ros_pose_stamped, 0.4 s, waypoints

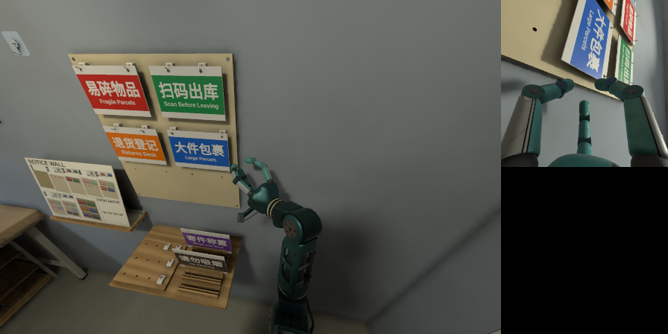R 40 526 448, -51 77 38, 10 -38 92, 38, tips 0 -27 153, 24 14 153, -24 14 153. Base. Head 86 33. Camera 36 89 734, 6 84 -54, 100 -7 0
pose: {position: {x: 0.0405, y: 0.5256, z: 0.4476}, orientation: {x: 0.195, y: -0.521, z: -0.809, w: 0.190}}
gripper: {position: 0.0379}
thumb: {thumb_x: 0.0000, thumb_y: -0.0273, thumb_z: 0.1527}
index: {index_x: 0.0237, index_y: 0.0137, index_z: 0.1531}
middle: {middle_x: -0.0236, middle_y: 0.0136, middle_z: 0.1529}
base: {forward: 0.0000, left: 0.0000, turn_left: 0.000}
head: {pan: 1.501, tilt: 0.576}

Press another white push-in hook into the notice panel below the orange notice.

pose: {position: {x: 0.0489, y: 0.5193, z: 0.4083}, orientation: {x: -0.009, y: -0.583, z: -0.771, w: 0.257}}
thumb: {thumb_x: 0.0000, thumb_y: -0.0274, thumb_z: 0.1527}
index: {index_x: 0.0241, index_y: 0.0133, index_z: 0.1530}
middle: {middle_x: -0.0239, middle_y: 0.0132, middle_z: 0.1528}
